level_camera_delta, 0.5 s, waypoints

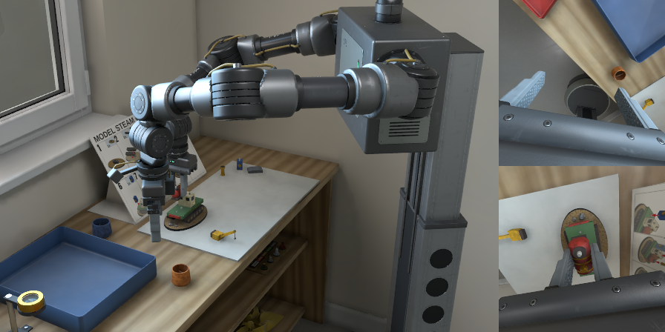R -212 916 1798, 0 100 0, -90 0 44, 27. L -209 758 1327, 0 100 0, -9 0 100, 110. Base. Camera 1034, 0 42 91, 100 0 0

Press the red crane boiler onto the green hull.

R500516501500500500474 L500500500 B501500500
